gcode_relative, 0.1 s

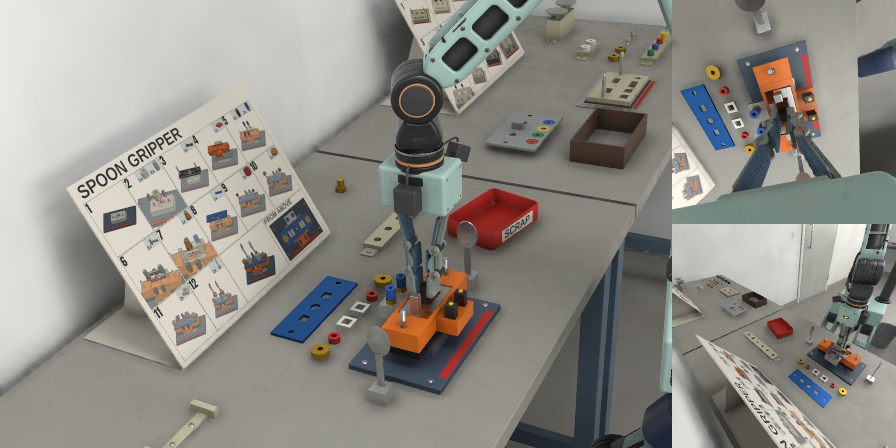R 420 62 100, 0 0 -100, -98 18 0, 12. Base. Camera 122 1139 814, 32 -82 -48, -94 -32 -8

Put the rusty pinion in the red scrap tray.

G91 G1 X-0.2 Y-4.8 Z14.2 A0.0 B-0.1 C-0.2 S6.7
